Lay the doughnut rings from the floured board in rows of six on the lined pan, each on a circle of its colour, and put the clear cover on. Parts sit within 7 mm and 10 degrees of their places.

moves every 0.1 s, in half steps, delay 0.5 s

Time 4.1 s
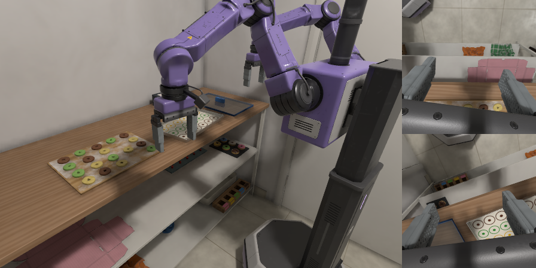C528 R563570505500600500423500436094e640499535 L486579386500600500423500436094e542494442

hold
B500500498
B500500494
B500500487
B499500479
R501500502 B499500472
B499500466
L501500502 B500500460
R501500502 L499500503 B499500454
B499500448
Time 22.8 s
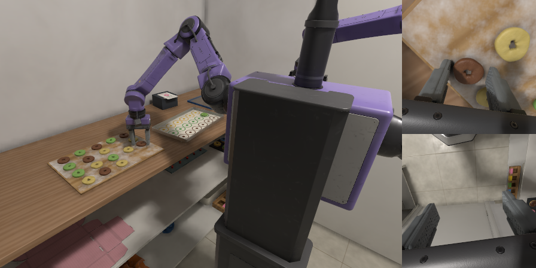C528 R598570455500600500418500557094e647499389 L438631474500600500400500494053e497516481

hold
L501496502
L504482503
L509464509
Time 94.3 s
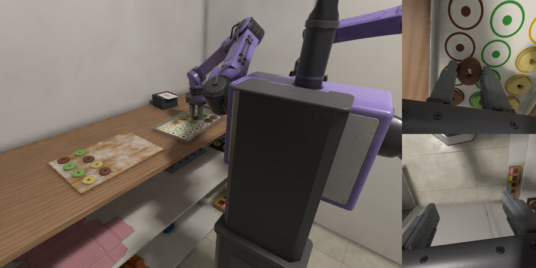C528 R598570455500600500418500557094e647499389 L500622527500600500417500556036e547517478

hold
hold
L499522498
L499544498
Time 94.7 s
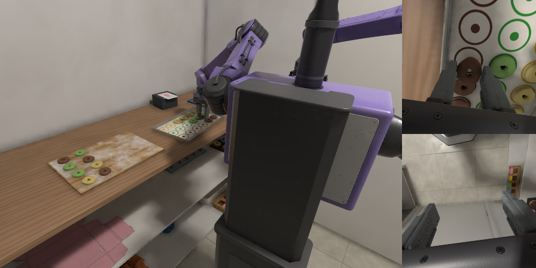C528 R598570455500600500418500557094e647499389 L507622531500600500417500556036e550518477

L499554498
L498550501e498528519
L500534500
L500522500500500500517
hold
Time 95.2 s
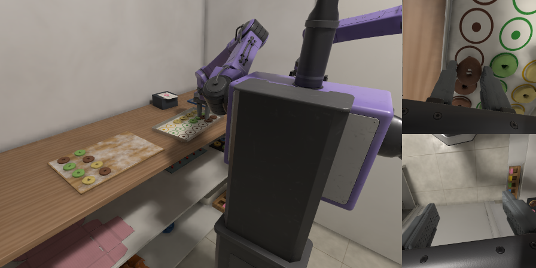C528 R598570455500600500418500557094e647499389 L508623531500600500418500557036e550518477

hold
hold
L500498500
L498482496
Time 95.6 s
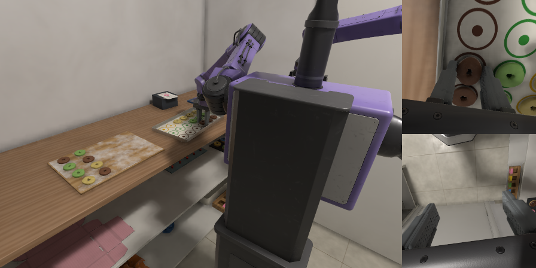C528 R598570455500600500418500557094e647499389 L507630531500600500417500556036e549522480

L493462490
L477446472500494500500
L458438449500490500500e496454471
L435448421500484500500e487452471
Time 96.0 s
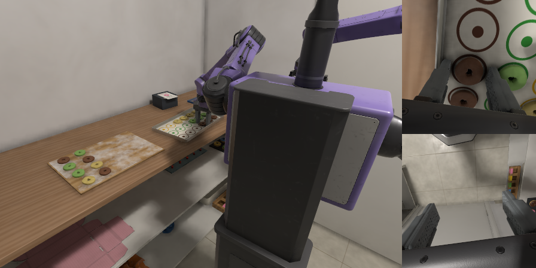C528 R598570455500600500418500557094e647500389 L507632531500600500418500557053e549523481

L418460401500482500500e478454475
L406476386500480500500e467458483
L400486378500480500500e457464491
L397492377498480501500e449468497
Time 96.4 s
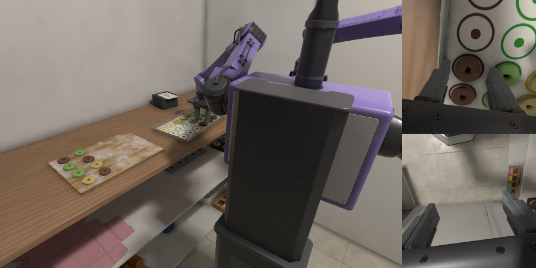C528 R598570455500600500418500557094e647500389 L506627529500600500417500556053e549520479

L396496376498482501500e442474500
L399498377498482501500e435478504
L399500377498482501500e428484508
L398500375498480501500e420488510
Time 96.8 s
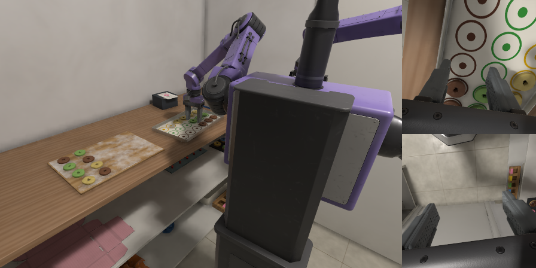C528 R598570455500600500418500557094e647500389 L493620514500600500412500548053e546513475

L398500375500480500500e413492511
L398500375500480500500
L396502376498480501500
L396502376498480501500e394508504
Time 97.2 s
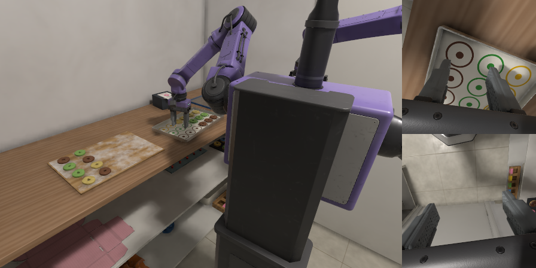C528 R598570455500600500418500557094e647500389 L478619496500600500408500539053e537508475

L396504376499482503500e391514502
L396504376499482503500e387520499
L396504376499482503500e385526494
L394504377498480501500e381532487
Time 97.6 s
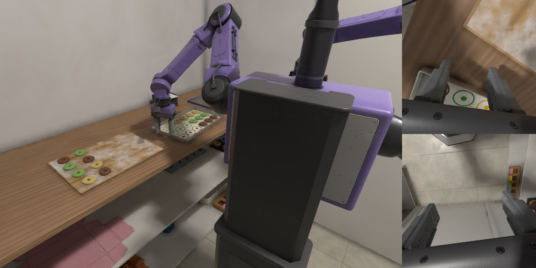C528 R598570455500600500418500557094e647499389 L462619477501600501404501529053e524506476

L395506374498480501500e382540480
L395506374498480501500e384546474
L397508377498482501500e388560479
L404506387499482503500e401576490
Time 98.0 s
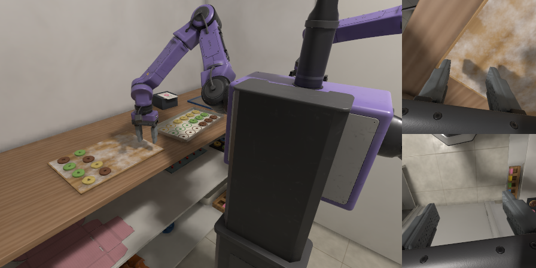C528 R598570455500600500418500557094e647500389 L447620459501600501402500519053e507507476

L416506401498482501500e416584498
L434504424499486503500e436574499
L452502446499488503500e454554494
L473500469e475528495
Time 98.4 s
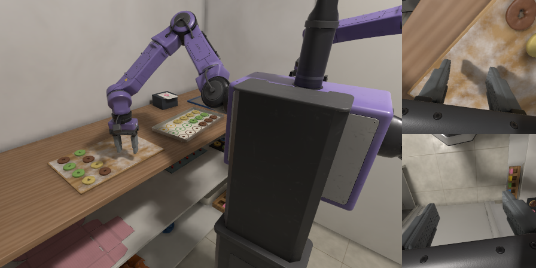C528 R598570455500600500418500557094e647500389 L431621440501600501400501509053e489512474

L487500484e488512495
hold
hold
hold
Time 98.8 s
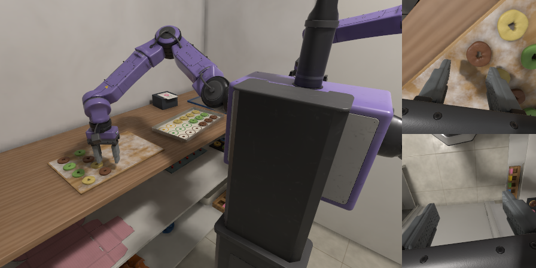C528 R598570455500600500418500557094e647499389 L419622426501600500400501500053e475524472

hold
L500522500e493518504
L500540500e488532506
L502552499e486536507
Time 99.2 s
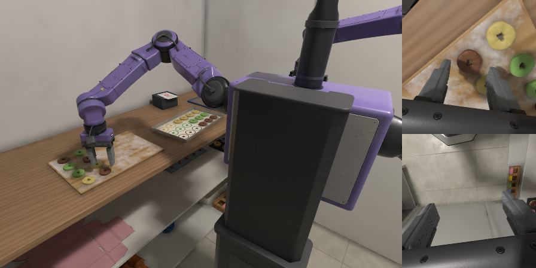C528 R598570455500600500418500557094e647500389 L416622423500600500400500497053e472527472

L499546498
L500534500
L502520499
L502510499
hold
